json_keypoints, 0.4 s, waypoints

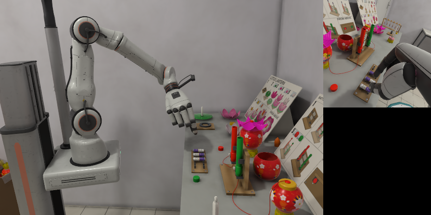R 515 -54 917, 30 -18 -94, -14 -98 14, 7, tips 21 46 177, 23 87 178, 8 62 105, -14 57 94, -30 55 85. Camera 247 -995 1285, 14 96 -26, 99 -15 -5
{"arm": {"points": [479.3, -32.1, 1029.3, 516.7, -40.6, 914.8, 513.1, -66.7, 918.7], "thumb": [21.3, 46.4, 176.8], "index": [23.0, 86.8, 178.1], "middle": [8.1, 61.9, 105.3], "ring": [-13.7, 56.8, 93.7], "little": [-30.4, 55.3, 84.8]}}

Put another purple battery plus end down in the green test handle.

{"arm": {"points": [459.2, -21.7, 976.4, 519.1, -25.2, 871.6, 512.3, -50.7, 871.9], "thumb": [21.2, 46.6, 176.8], "index": [22.8, 86.5, 178.0], "middle": [8.0, 62.1, 105.3], "ring": [-13.8, 56.2, 93.1], "little": [-29.7, 55.4, 84.2]}}
